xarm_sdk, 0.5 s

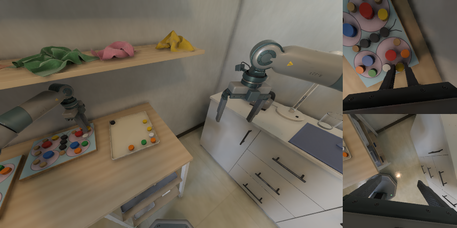R 515 -271 240, 0 0 -100, 0 -100 0, 128. L 628 544 50, -1 1 -100, 98 22 -1, 30. Base. Camera 140 2 585, 76 1 -65, 1 -100 0
right.set_servo_cartesian([515.2, -270.7, 240.4, 180.0, 0.1, 0.0])
right.set_gripper_position(850)
left.set_servo_cartesian([628.3, 544.1, 49.7, -179.7, -0.4, 102.6])
left.set_gripper_position(201)
base.move(0.0, 0.0, 0.0)

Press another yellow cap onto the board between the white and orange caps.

right.set_servo_cartesian([515.3, -270.7, 240.3, 179.9, 0.2, 0.0])
left.set_servo_cartesian([628.2, 543.8, 32.7, -179.6, -0.1, 102.6])
left.set_gripper_position(2)
base.move(0.0, -0.1, 0.0)
